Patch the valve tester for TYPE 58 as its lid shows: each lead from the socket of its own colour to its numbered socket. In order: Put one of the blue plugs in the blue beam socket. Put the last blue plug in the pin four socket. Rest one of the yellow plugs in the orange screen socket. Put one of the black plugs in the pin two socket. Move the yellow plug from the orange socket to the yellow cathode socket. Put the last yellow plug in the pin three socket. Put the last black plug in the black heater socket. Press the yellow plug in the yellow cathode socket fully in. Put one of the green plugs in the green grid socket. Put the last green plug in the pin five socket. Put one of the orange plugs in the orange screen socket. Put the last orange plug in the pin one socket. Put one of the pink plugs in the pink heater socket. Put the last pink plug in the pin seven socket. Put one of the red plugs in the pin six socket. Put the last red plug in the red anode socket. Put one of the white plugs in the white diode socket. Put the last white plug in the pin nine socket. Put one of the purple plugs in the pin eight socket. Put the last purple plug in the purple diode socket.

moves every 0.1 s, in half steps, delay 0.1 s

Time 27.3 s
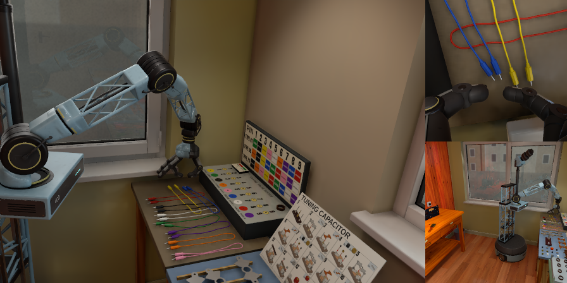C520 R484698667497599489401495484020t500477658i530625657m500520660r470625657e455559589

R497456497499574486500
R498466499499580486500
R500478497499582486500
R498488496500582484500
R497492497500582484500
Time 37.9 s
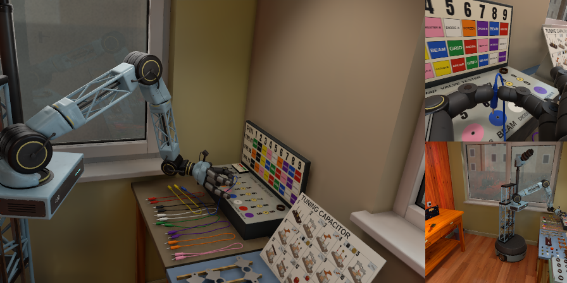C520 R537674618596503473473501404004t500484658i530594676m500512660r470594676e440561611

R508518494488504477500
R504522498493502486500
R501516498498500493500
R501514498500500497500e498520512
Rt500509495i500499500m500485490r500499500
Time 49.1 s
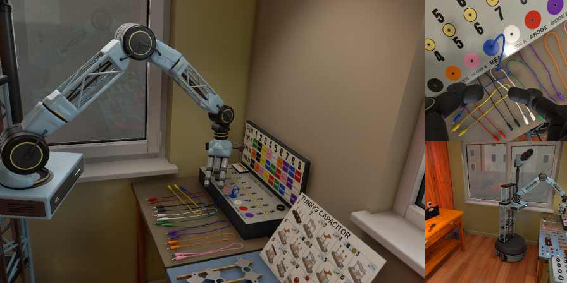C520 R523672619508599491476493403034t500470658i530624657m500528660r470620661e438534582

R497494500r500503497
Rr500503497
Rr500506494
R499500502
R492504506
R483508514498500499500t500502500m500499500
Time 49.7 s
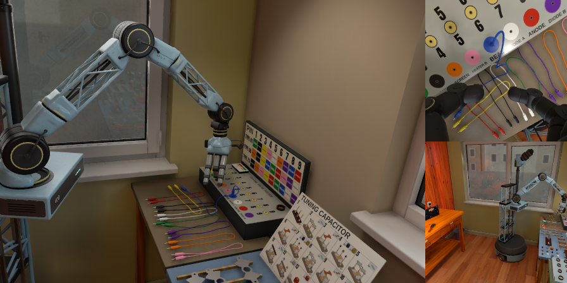C520 R522670620507599491476493403034t500470658i530624657m500528660r470618663e437532582

R469514528498502496500t500505500m500495500
R454520543499502494500
R438530555498502493500t500504500m500495500
R428540565496502492500t500503500m500496500e461504553
R423548571498502490500
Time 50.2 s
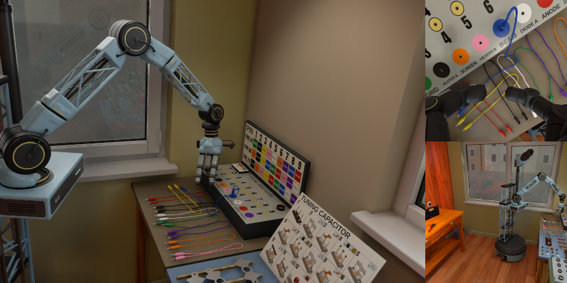C520 R513675628510599490475493404025t500474658i530624657m500523660r470619662e431532589

R423552571498502490500t500499499m500498499
R423552571498502490500t500503498i500496504m500494497r500503497
R423556571498502490500t500501500i500501500m500500501r500506495
R424554570498502490500t500501500i500499501m500498500r500505495
R428552565498502490500t500501501i500501499m500503502r500506494
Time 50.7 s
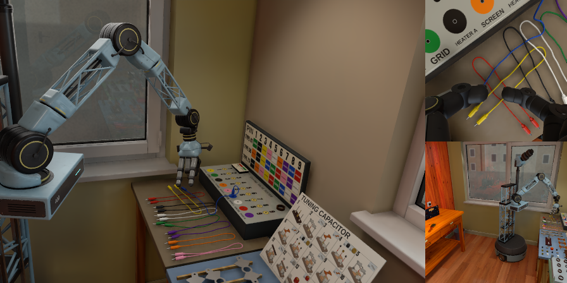C520 R493689647518598488472493404018t500477657i530623658m500518658r470618662e419536607

R437544557498502493500i500501499r500503497e441532571
R449536546499502494500i500504496e438530565
R466524532e448524550
R476516519500500497500
Ri500504496
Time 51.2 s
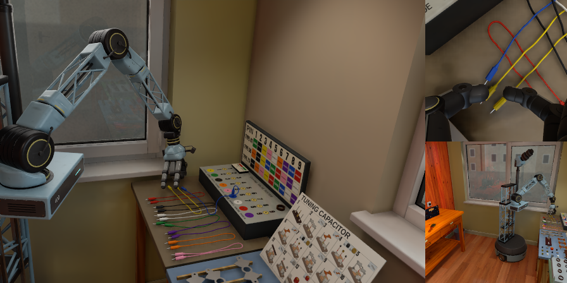C520 R478700661523596486470493405020t500477658i530622659m500520660r470625657e404544624

hold
R500500500
hold
hold
hold
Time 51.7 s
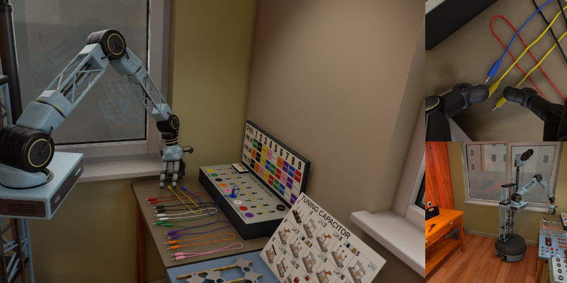C520 R477700662524596486470493405020t500477658i530622660m500521660r470625657e402545626

R509502495502506507500e518504494
R520508491506514515500e543510486
R536516485508524528500e573522478
R541522482510530535500e587534476
R536526485510526532500e577538483
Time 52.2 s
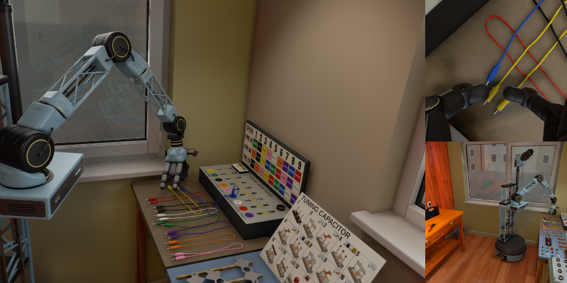C520 R481703660509599487459492409020t500477658i530622660m500521660r470625657e414550623

R525528489508516522500e559536489
R511526496504508511500
R505524497
R500518500
R500512500t500502500i500503497m500498500
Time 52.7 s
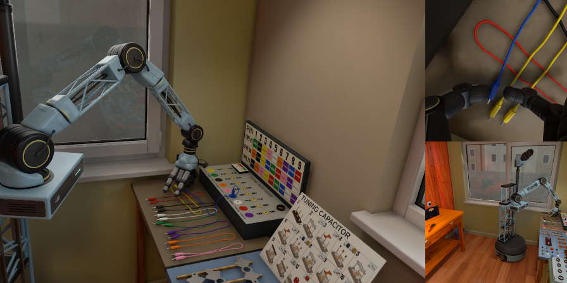C520 R485710658495599491451490414020t500477658i530622660m500521660r470625657e423557622

R500506500t500505500m500495500
hold
Rt500504500m500495500
Rt500503500m500495500
Rt500503500m500495500
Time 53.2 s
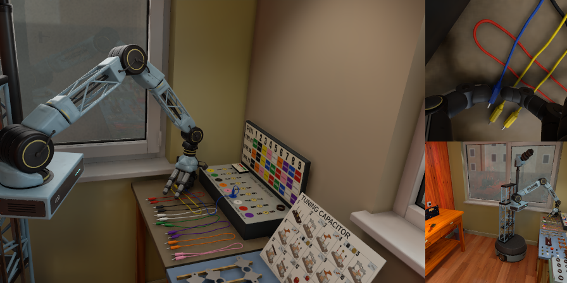C520 R485711658495599491451490414011t500482658i530621660m500516660r470625657e423557623

Rt500504500m500495500
Rt500503497i500502498m500494496r500498502
Rt500507495i500499501m500487492r500493506
Rt500511492i500495504m500482487r500493506
Ri500493506r500492506
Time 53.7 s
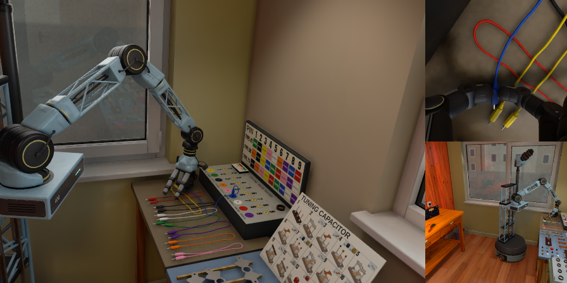C520 R485711658495599491451490414005t500483658i530619662m500512660r470621660e423557623

R500496500t500513492i500492506m500480488r500492506
R500492500t500514492i500493505r500492506
R498484499i500495503r500492505
R498474499t500514491r500492505
R500464500i500501499r500492505
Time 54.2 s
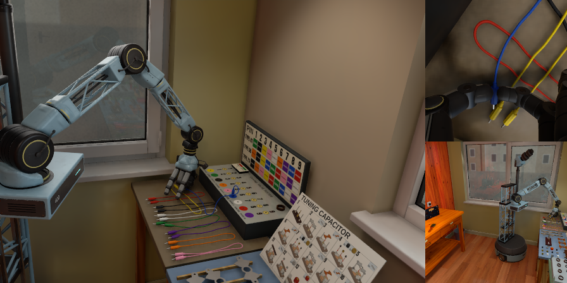C520 R485709658495599491451490414004t500483659i530606672m500511660r470609669e422555622

R500458500r500492505
R500462500r500492505
R498470499
R501486498
R503494500
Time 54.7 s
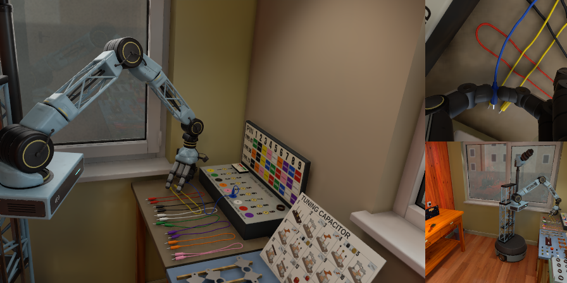C520 R485700658495599491451490414004t500483659i530603673m500511660r470599675e420550620

hold
hold
R505490497506498499500
R514478493513496500500
R526460488523490498500
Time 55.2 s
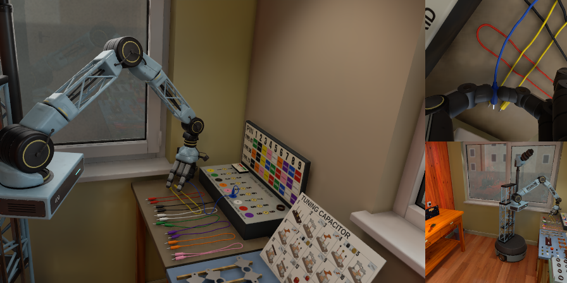C520 R486698658495600494452492413004t500483659i530603673m500511660r470598676e421547617

R535448483531486497500
R543436479539484496500t500514490m500481489r500501499e540438395
R549430476544484495500e534442393
R548428477545484493500e530448395
R549426478543484492500i500505497r500498500e530456398
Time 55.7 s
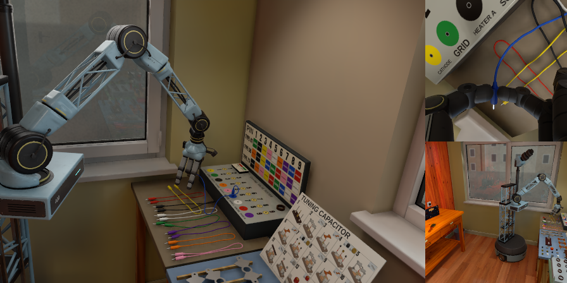C520 R496685654498598520462518409004t500483659i530603673m500511660r470598675e428535597

R550428477545486490500e528466404
R549430478540490486500r500497501e520470413
R545432480534494484500e518474413
R544436482527496480500e512474419
R541444482517502473500e497472435
